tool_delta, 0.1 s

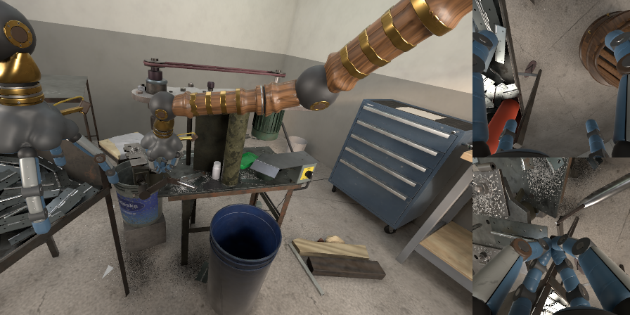R -223 463 682, -16 94 30, -30 25 -92, 2, tips 0 -10 181, 12 0 181, 0 11 181, -12 0 181. L -342 321 356, 0 100 0, 88 0 47, 195, tips 0 110 179, 110 0 179, 0 -110 179, -110 0 179. Camera 643, 7 49 87, 99 -14 0

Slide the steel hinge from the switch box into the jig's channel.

R495495503500500500498t500507497i491500496m500491495r509500496 L500500500500500500500
